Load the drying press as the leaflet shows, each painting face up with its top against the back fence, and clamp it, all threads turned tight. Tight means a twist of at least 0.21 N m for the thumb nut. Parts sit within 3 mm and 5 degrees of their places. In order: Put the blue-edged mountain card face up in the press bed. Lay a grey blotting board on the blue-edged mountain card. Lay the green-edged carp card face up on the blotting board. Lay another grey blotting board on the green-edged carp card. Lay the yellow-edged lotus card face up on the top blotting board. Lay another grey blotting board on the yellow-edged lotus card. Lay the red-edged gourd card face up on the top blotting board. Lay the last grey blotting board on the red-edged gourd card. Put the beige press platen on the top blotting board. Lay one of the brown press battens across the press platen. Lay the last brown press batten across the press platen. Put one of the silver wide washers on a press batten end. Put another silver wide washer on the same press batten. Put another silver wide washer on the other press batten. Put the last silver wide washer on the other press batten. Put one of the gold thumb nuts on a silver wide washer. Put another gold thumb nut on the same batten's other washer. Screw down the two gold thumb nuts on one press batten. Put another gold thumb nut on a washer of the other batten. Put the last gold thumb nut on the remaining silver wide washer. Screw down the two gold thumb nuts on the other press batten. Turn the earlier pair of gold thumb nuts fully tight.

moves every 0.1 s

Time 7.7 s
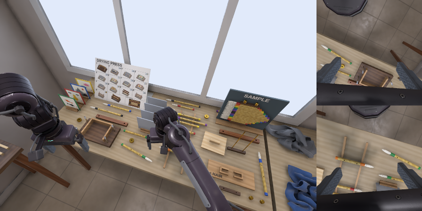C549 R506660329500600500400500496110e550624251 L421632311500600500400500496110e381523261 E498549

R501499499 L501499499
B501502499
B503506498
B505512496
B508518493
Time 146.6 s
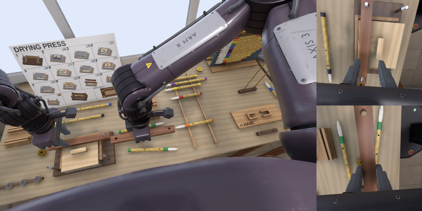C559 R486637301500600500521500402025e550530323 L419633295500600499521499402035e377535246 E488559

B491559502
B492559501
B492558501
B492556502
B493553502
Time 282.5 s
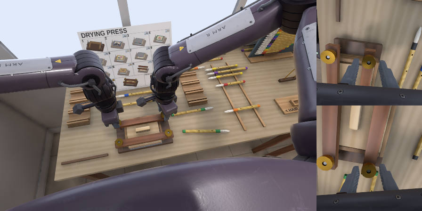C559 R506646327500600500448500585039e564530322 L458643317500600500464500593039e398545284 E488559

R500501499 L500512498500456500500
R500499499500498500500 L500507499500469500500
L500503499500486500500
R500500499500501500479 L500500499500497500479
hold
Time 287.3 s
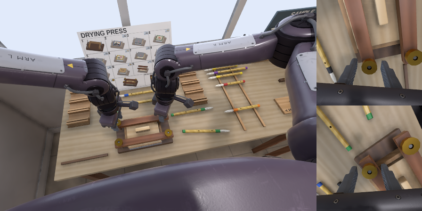C559 R506647327500600500468500405046e574552322 L458647317499600500488500401046e408531289 E488559

R503478500e501475500 L495478498e497496496
R510468501e508468497 L489469497e487482486
R520465503e517466492 L479465494e482476478
R528464504e523464486 L473464492
R531463505e526468483 L471463493e473487470
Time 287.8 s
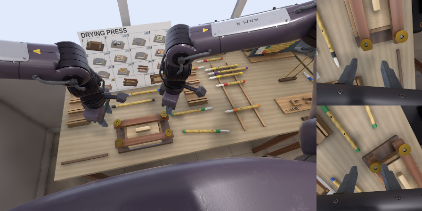C559 R514630329499600500468500405046e582534318 L450631315500600501488500401046e399520278 E488559

R527469504e521475484 L474469494e475496474
R518478503e512481488 L481479496
R510488502 L489489497
hold
hold
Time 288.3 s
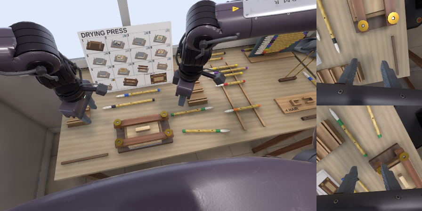C559 R523620331499600500468500405046e590526312 L441621313500600500488500401046e391519269 E488559

hold
hold
L500499499
hold
L499499499
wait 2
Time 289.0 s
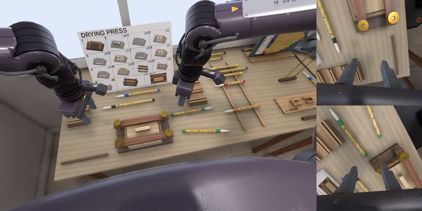C559 R523620331500600500468500405046e590526312 L441621313499600500488500401046e391518269 E488559

hold
hold
hold
hold
hold
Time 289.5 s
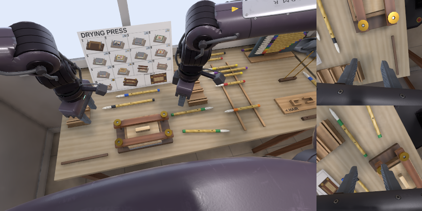C559 R523620331500600500468500405046e590526312 L441621313499600500488500401046e391518269 E488559

hold
hold
hold
hold
hold
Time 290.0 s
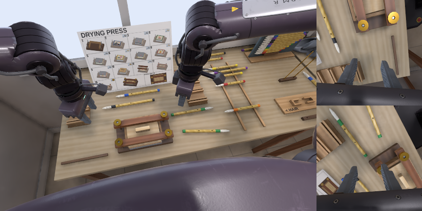C559 R523620331500600500468500405046e590526312 L441621313499600500488500401046e391518269 E488559

done
